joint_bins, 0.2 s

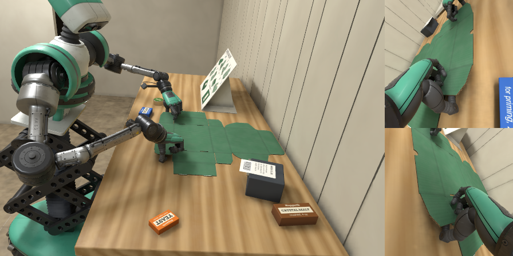R joints 23 57 -21 123 64 -55 -18, 482 -172 1, 18 4 -98, 58 80 14, 29, tips 16 16 107, 16 78 108, 6 43 74, -10 40 66, -22 39 60. L joints 28 65 -29 121 80 -47 -30, 472 169 2, 17 -11 -98, -46 87 -18, 30, tips 16 -16 107, 16 -78 108, 6 -44 74, -10 -40 66, -21 -39 60. Torso joints 168. Base. Camera 489 -1100 589, 6 90 -44, 100 -2 9

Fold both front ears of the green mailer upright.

156 113 106 124 106 88 148 77 128 128 128 128 128 128 128 128 128 128 128 128 128 128 128 136 124 124 133 115 118 137 78 128 128 128 128 128 128 128 128 128 128 128 128 128 128 128 128 128 128 128
